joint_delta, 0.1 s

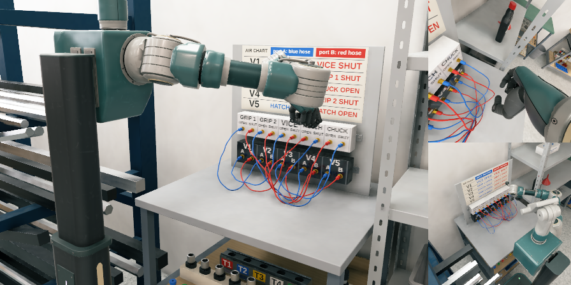R joints 72 59 -72 105 53 -107 136, 546 -319 276, 23 13 -96, -4 -99 -14, 11, tips 17 29 106, 17 66 108, 6 44 74, -10 40 66, -22 39 59. Torso joints 866. Base. Camera -649 -842 562, 78 57 -26, 59 -80 0

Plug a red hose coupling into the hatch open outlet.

R480589520578524506495501t500500500i500500500m500500500r500500500l500500499 B500500500
